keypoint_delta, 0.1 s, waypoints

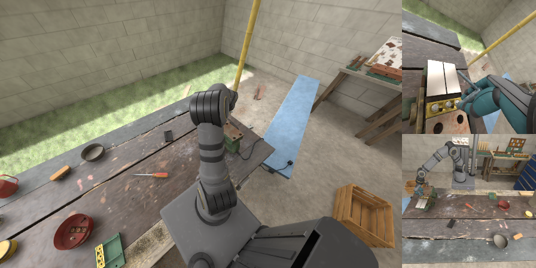R 144 577 588, -3 99 -15, 29 15 95, 2, tips 13 32 104, 20 48 106, 5 45 104. Base. Head -38 52. Camera 1559, 0 78 62, 100 0 0

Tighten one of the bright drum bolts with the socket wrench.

R507493504477498500487498484t501508497i498492497m500497499 B500500500 E500500
